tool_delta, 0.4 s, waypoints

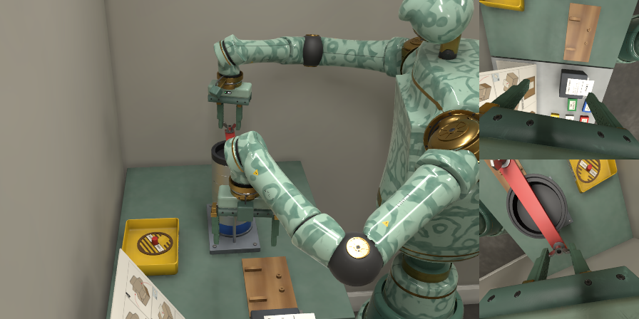R -22 740 1418, -1 100 0, -98 -1 20, 38. L 17 774 962, 0 100 0, 100 0 -4, 110. Base. Camera 1043, 0 52 86, 100 -1 0

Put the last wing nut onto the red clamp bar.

R500500502500500601462 L500500500 B500500500
